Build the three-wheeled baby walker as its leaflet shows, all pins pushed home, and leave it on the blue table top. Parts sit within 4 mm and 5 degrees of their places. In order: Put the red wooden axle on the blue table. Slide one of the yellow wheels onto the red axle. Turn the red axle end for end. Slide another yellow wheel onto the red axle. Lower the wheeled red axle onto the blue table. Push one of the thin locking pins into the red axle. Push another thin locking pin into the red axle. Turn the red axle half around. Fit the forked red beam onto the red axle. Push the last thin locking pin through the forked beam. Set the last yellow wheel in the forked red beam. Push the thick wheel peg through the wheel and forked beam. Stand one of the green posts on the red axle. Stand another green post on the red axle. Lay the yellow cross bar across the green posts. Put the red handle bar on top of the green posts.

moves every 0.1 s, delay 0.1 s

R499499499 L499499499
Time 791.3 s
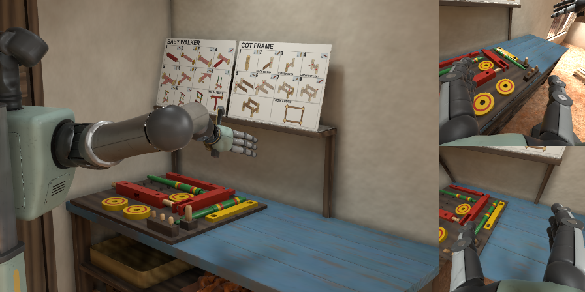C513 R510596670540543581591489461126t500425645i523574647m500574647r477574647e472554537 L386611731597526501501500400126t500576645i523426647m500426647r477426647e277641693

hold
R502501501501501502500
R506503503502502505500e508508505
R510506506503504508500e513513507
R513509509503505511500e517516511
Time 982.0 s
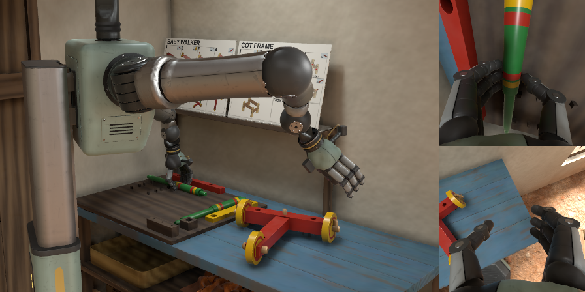C513 R582604600561577522542492410065t500458645i523541647m500541647r477541647e529523514 L459669811514598514432520429031t500525645i523475646m500477647r477476646e409563749

Lt500501500i500504501m500499500r500504501
Lt500501500i500504501r500499501
Lt500494498i500501499m500504499r500502499
Lt500484495i500505498m500509498r500506498
Lt500476490i500510496m500513496r500512496
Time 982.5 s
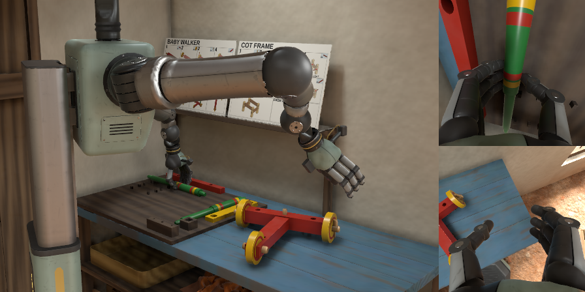C513 R582604600561577522542492410065t500458645i523541647m500541647r477541647e529523514 L459669811514598514432520429028t500524645i523478647m500478647r477477647e409563749

Lt500476490i500512496m500513496r500513496
Li500513496m500514496r500514496
hold
hold
L499493499
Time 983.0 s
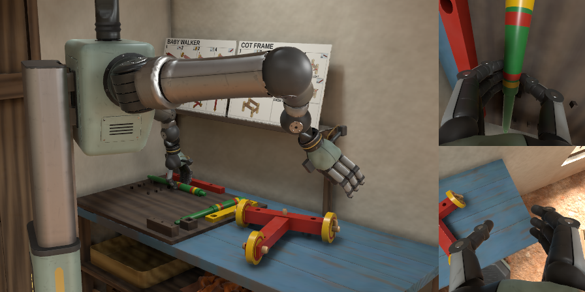C513 R582604600561577522542492410065t500458645i523541647m500541647r477541647e529523514 L459669811514598514432520429025t500521644i523479646m500478647r477478647e409563749

L499486498
L500477495501502499500
L500471490501504498500
L501473481502507496500
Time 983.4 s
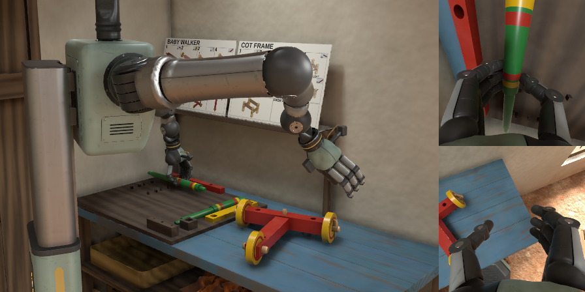C513 R582604600561577522542492410065t500458645i523541647m500541647r477541647e529523514 L459662810515598514431521431025t500521644i523479646m500479647r477478647e405559750

L503477470504511495500
L505480463505514493500
L506482460505516492500
L508483457505516492500
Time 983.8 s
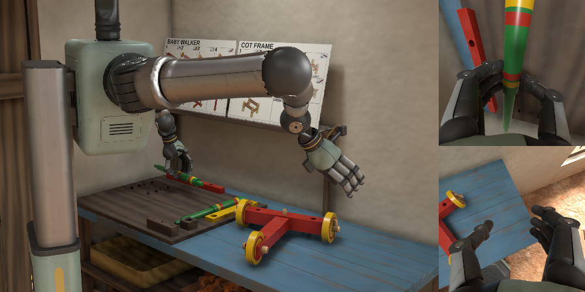C513 R582604600561577522542492410065t500458645i523541647m500541647r477541647e529523514 L461653798526595517422531446025t500521644i523479646m500479647r477478647e390547751

L511482457506516492500
L514482458507516492500
L517482458507515492500
L521482458508515492500e492490497
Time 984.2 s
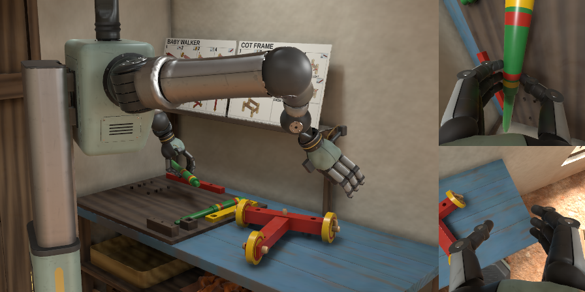C513 R582604600561577522542492410065t500458645i523541647m500541647r477541647e529523514 L467645779541590518416544470025t500521644i523479646m500479647r477478647e382533749

Re500498501 L523482458509515492500
L527482458510514492500
L528483457510514493500
L529483458510514493500
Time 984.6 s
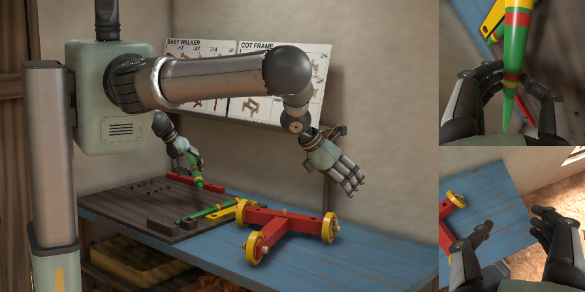C513 R582604600561577522542492410065t500458645i523541647m500541647r477541647e529522514 L478638761555581520418556496025t500521644i523479646m500479647r477478647e380530748

L530483458510514492500
L530483459511514492500
L531483459511513492500
L533484461511512492500
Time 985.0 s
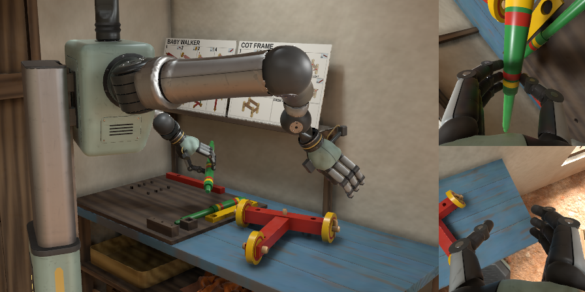C513 R582604600561577522542492410065t500458645i523541647m500541647r477541647e529523514 L492631742567571519426564522025t500521644i523479646m500479647r477478647e382534749

L534484461512512493500
L535485462513512493500
L537485464514511492500
L537486465515510492500
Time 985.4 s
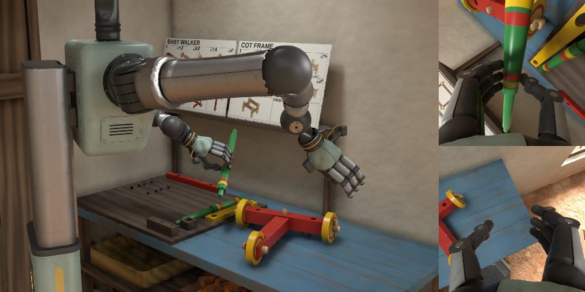C513 R582604600561577522542492410065t500458645i523541647m500541647r477541647e529523514 L507624726578560518440565546025t500521644i523479646m500479647r477478647e388547750

L538486466515509492500e529544494
L538487467515509492500
L539487467515509492500t500479491i500513495m500514495r500514495
L538488468515509492500
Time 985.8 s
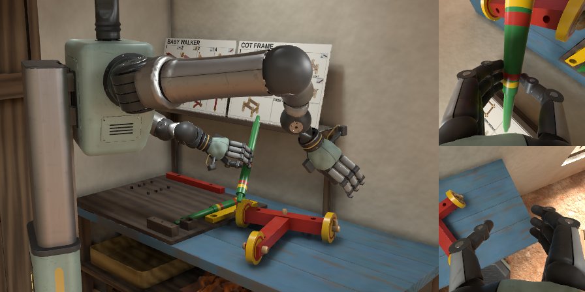C513 R582604600561577522542492410065t500458645i523541647m500541647r477541647e529522514 L525619711587546518455558568025t500521644i523479646m500479647r477478647e400566747

L538488469516509492500
R499499499 L538489472516508492500
L539489475516507492500e538526482
L538491479516506492500e537519483
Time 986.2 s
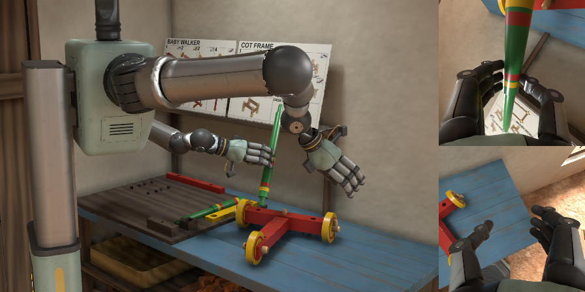C513 R582604600561577522542492410065t500458645i523541647m500541647r477541647e529522514 L542614698594532516471545584025t500521644i523479646m500479647r477479646e414583739

L537493483517506492500
R499499500 L537495486517505492500
L537496489517505492500
L536496492516504492500
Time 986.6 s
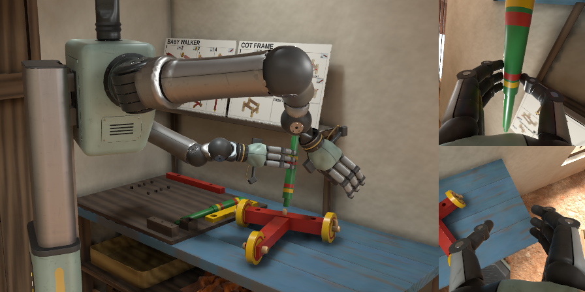C513 R582604600561577522542492410065t500458645i523541647m500541647r477541647e529522514 L559611691598516514482525595025t500521644i523479646m500479647r477479646e429590731

L534498493516504492500
L528504494513503493500
L520511496510502495500
L509516498
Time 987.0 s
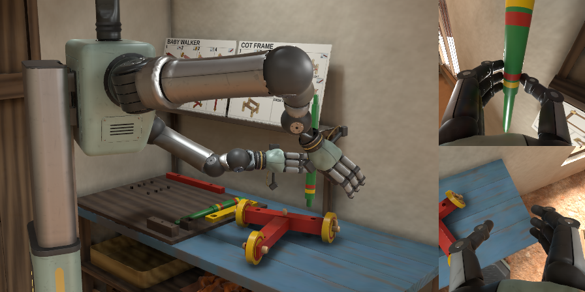C513 R582604600561577522542492410065t500458645i523541647m500541647r477541647e529522514 L574612687599503511489506599025t500521644i523479646m500479647r477479646e441593723

L502515500
L498509500500500500500
hold
hold
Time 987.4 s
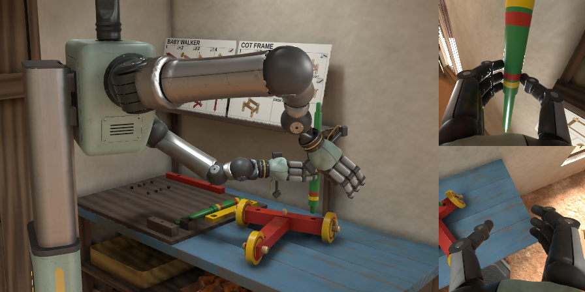C513 R582604600561577522542492410065t500458645i523541647m500541647r477541647e529522514 L575618687599501511489503599025t500521644i523479646m500479647r477479646e443596719

hold
L499499501
hold
L498499502
L498499503
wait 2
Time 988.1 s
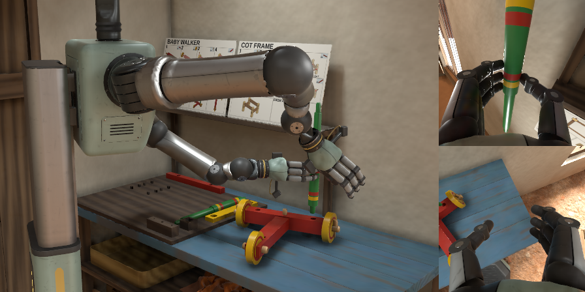C513 R582604600561577522542492410065t500458645i523541647m500541647r477541647e529522514 L575618688599501511489503599025t500521644i523479646m500479647r477479646e443596720

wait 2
L499500500
L499501500e504498500
L499502501501500499500
L499503502
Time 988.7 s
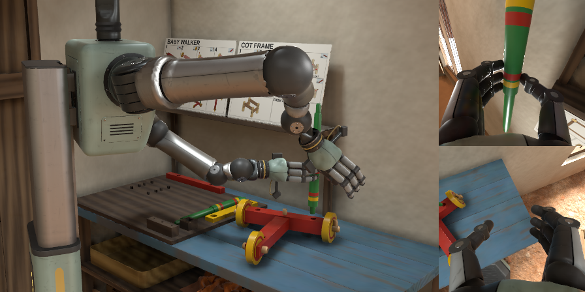C513 R582604600561577522542492410065t500458645i523541647m500541647r477541647e529522514 L575618688599501510489503599025t500521644i523479646m500479647r477479646e444595720

L499504502501500499500
L500504501t500479492r500514495
L500504501501500499500
L499504501
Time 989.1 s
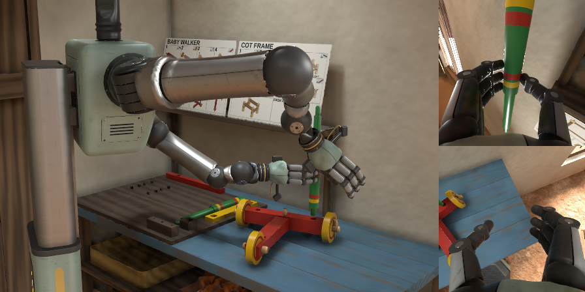C513 R582604600561577522542492410065t500458645i523541647m500541647r477541647e529522514 L576621689599500511489502599025t500521644i523479646m500479646r477479646e444596719

L499504501
L499504501
L499504501
L499505500
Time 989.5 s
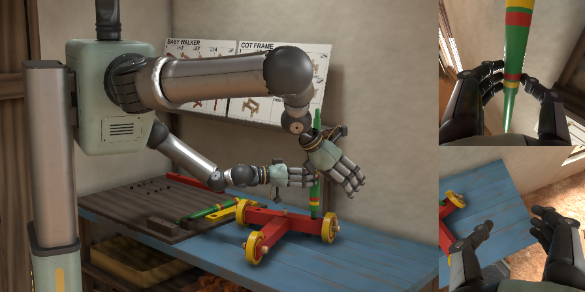C513 R582604600561577522542492410065t500458645i523541647m500541647r477541647e529522514 L576623689599499511489501599025t500522644i523480646m500479646r477479646e444597718

L499505500
L499504500
L498504500
L498504500
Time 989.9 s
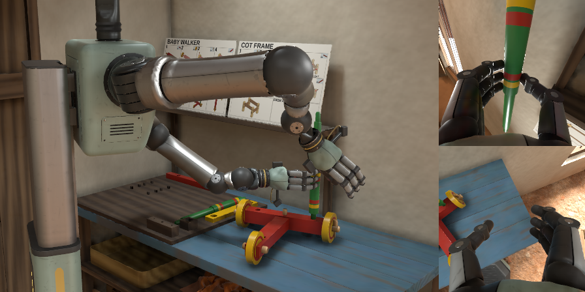C513 R582604600561577522542492410065t500458645i523541647m500541647r477541647e529522514 L576626689599499511489501599025t500522645i523480646m500479646r477479646e444598717

L499504500
L499504500500500499500
L499505500
L499505500
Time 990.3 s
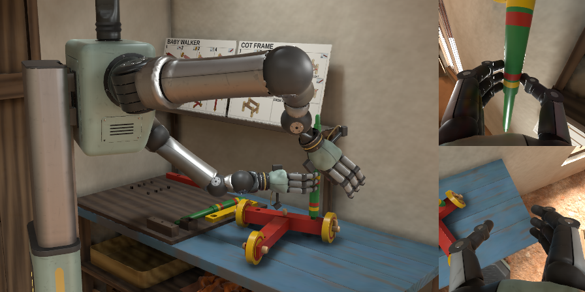C513 R582604600561577522542492410065t500458645i523541647m500541647r477541647e529522514 L576628689599499510490501599025t500522645i523480646m500479646r477479646e445599715

L498504500
L498504500
L499503500
L499502500
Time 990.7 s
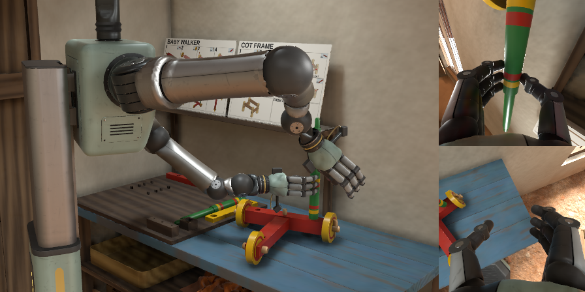C513 R582604600561577522542492410065t500458645i523541647m500541647r477541647e529522514 L576631689599499511489501599025t500522645i523480646m500479646r477479646e445599714

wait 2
Lt500488496i500506498m500507497r500508497
Lt500499500i500501500m500501500r500501500
Lt500501500i500499500m500499500r500499500
hold
Lt500500499i500499500m500499500r500499500
Lt500500499i500499500m500499500r500499500
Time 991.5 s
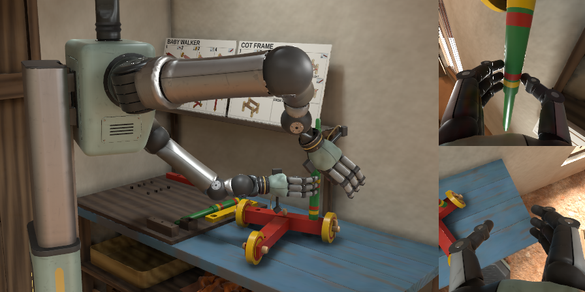C513 R582604600561577522542492410065t500458645i523541647m500541647r477541647e529522514 L576631689599499511489501599028t500524645i523478646m500478646r477478646e445600713

Lt500504500i500496500m500495500r500495500
Lt500509500i500492500m500492500r500492500
Lt500510500i500491500m500492500r500492500
Lt500507500
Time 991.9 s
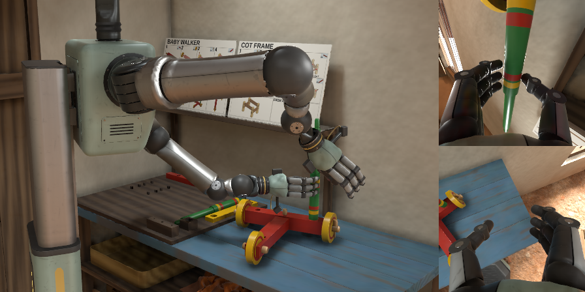C513 R582604600561577522542492410065t500458645i523541647m500541647r477541647e529522514 L576631689599499511489501599035t500527645i523475646m500474647r477473646e445600713

Lm500497500
Lt500501500
hold
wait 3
L494499500
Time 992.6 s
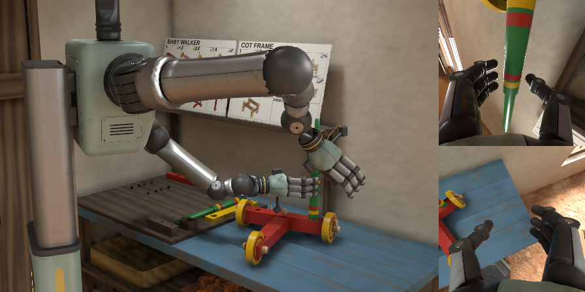C513 R582604600561577522542492410065t500458645i523541647m500541647r477541647e529522514 L576631689599499511489501599047t500534645i523468646m500468647r477468646e445600713

L485499499
L476500498
L470500497500500500500
L469500498501500501500e483498513
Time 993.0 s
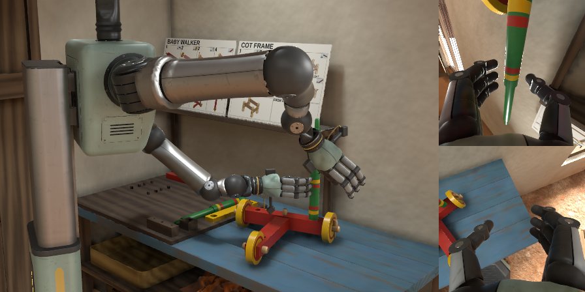C513 R582604600561577522542492410065t500458645i523541647m500541647r477541647e529522514 L569631688599499510490501599047t500534645i523468646m500468647r477468646e441600716

L472499500503501502500
L478498503506502504500
L485498507509503506500
L491497511512504508500
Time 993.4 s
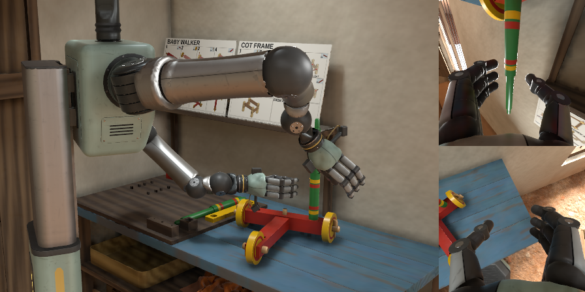C513 R582604600561577522542492410065t500458645i523541647m500541647r477541647e529523514 L558631689600503509492494599047t500534645i523468646m500468647r477468646e433598722

L496496512513504510500
L498495513514505510500
L497495513514505510500
L497495514515505511500
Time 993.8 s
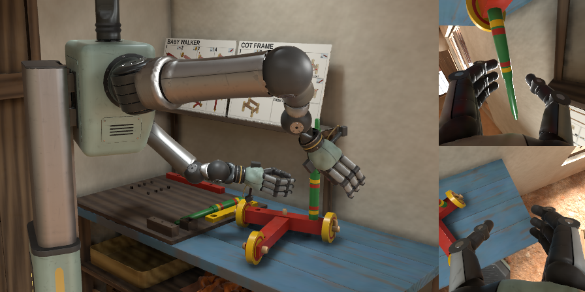C513 R582604600561577522542492410065t500458645i523541647m500541647r477541647e529523514 L557630694599516504501473596047t500534645i523468646m500468647r477468646e430589732

L497496513515505511500
L497496513514505511500
L497496513513506511500
L496497514514507510500
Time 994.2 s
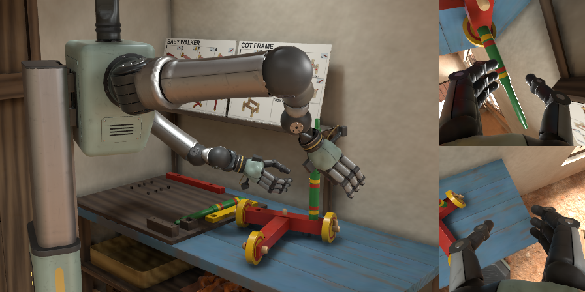C513 R582604600561577522542492410065t500458645i523541647m500541647r477541647e529523514 L556629700595531502513453587047t500534645i523468646m500468647r477468646e429580739

L494498514514508510500
L493499513513508510500e499477511
L492499514512509510500e499477510
L491500514512511510500e497479509
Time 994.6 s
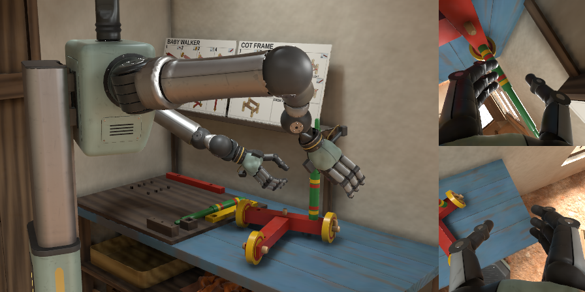C513 R582604600561577522542492410065t500458645i523541647m500541647r477541647e529523514 L554628706589545499531439573047t500534645i523468646m500468647r477468646e428570745

L489501515512512509500e497481508
L488502514511512509500
L489502514511512509500
L489501515511512509500
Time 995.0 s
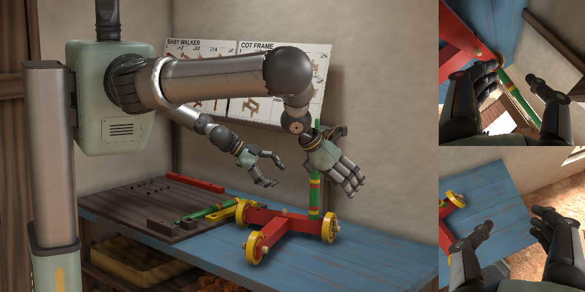C513 R582604600561577522542492410065t500458645i523541647m500541647r477541647e529523514 L549630712582557493551433554047t500534645i523468646m500468647r477468646e426561749

L489502514511512510500
L489502514511512510500
L489501514512512509500
L489501513511512509500
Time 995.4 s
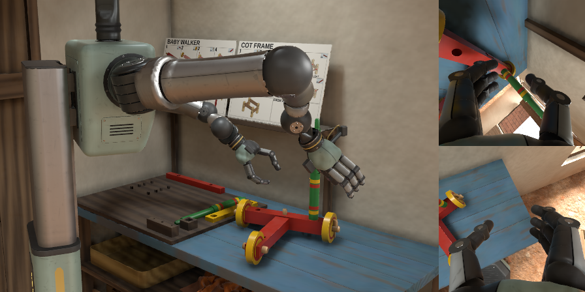C513 R582604600561577522542492410065t500458645i523541647m500541647r477541647e529523514 L544631719571569490568434532047t500534645i523468646m500468647r477468646e425555750

L489502513511512509500
L488503514511512509500
L486504514510513509500
L484504515509514509500
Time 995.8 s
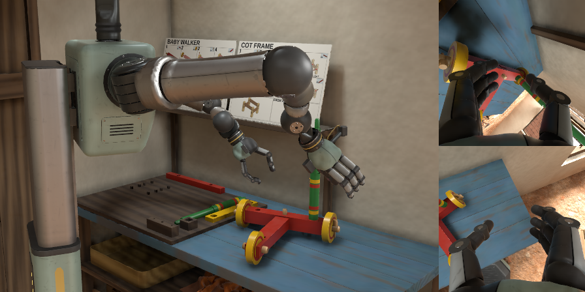C513 R582604600561577522542492410065t500458645i523541647m500541647r477541647e529523514 L539633725560580491580441507047t500534645i523468646m500468647r477468646e427551751

L482505515508514509500
L481507515508515508500
L480508515507515508500
L478509517506515508500
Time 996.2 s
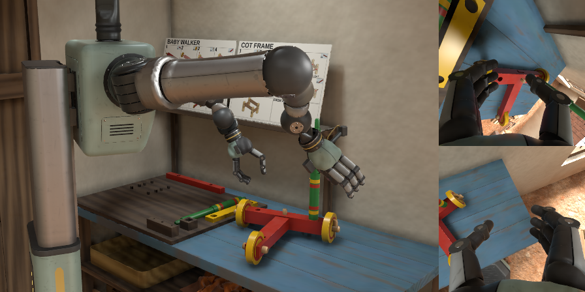C513 R582604600561577522542492410065t500458645i523541647m500541647r477541647e529523514 L531636732547588489586452482047t500534645i523468646m500468647r477468646e428548751

L477509516505516508500
L476510516505516509500
L478509516505516508500
L475511515505516508500
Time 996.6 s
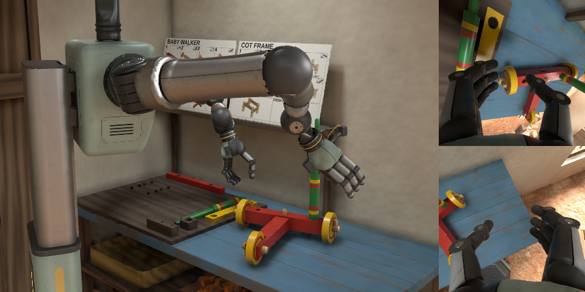C513 R582604600561577522542492410065t500458645i523541647m500541647r477541647e529523514 L521641740533594487584465458047t500534645i523468646m500468647r477468646e428546752

L472514513505515508500
L467518510504513507500
L462522507502512506500e493500501
L463526503501510504500
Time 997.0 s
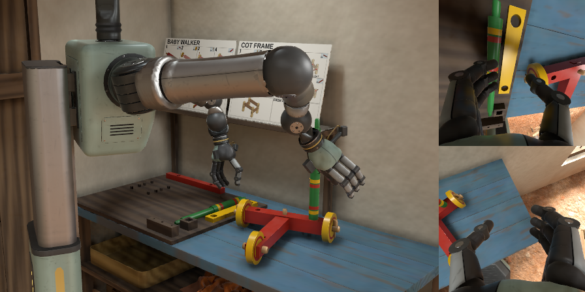C513 R582604600561577522542492410065t500458645i523541647m500541647r477541647e529523514 L508648745519597487575477438047t500534645i523468646m500468647r477468646e428545752

L472527501501506503500
L482526499501504502500
L494521498
L500513498
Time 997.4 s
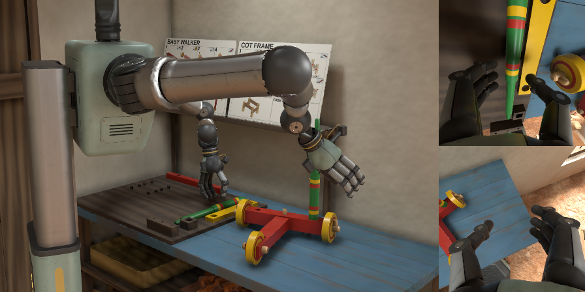C513 R582604600561577522542492410065t500458645i523541647m500541647r477541647e529523514 L497660746514598486570480431047t500534645i523468646m500468647r477468646e425548752

L500505499
hold
L499498499
hold
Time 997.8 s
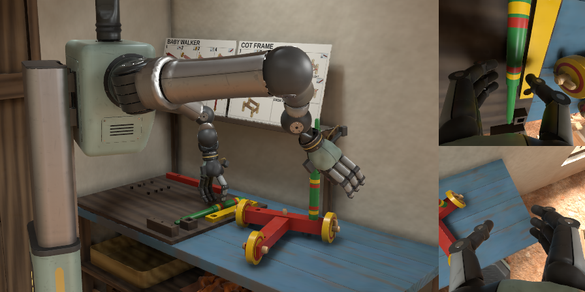C513 R582604600561577522542492410065t500458645i523541647m500541647r477541647e529523514 L498663746514598487570480431047t500534645i523468646m500468647r477468646e426549751

hold
hold
L500499498
L500499498
hold
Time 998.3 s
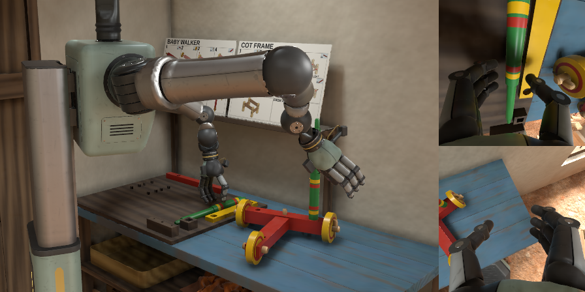C513 R582604600561577522542492410065t500458645i523541647m500541647r477541647e529523514 L498662745514598487570480431047t500534645i523468646m500468647r477468646e426549751

hold
L501504497500499499500
L502510495499499498500
L502512496499499498500
L501512497
